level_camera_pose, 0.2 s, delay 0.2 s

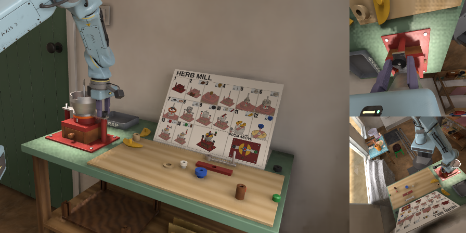R -238 307 951, 0 100 -1, -38 0 -92, 34. Base. Camera 429, 2 30 95, 100 -7 0
R440577488500600499462500408034 B500500500

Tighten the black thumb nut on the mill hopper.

R443577488500600499527499404034
